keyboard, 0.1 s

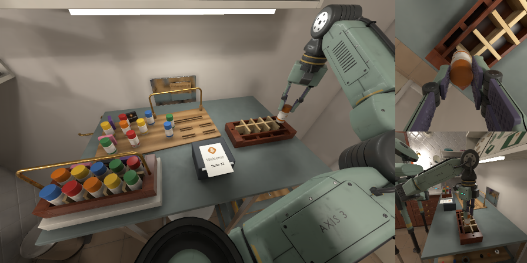R 346 272 436, -1 100 0, -84 -1 54, 28. Base. Head -8 43. Camera 420, 0 68 73, 100 0 0

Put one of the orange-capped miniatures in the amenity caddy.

> d3 f4 w1 x4
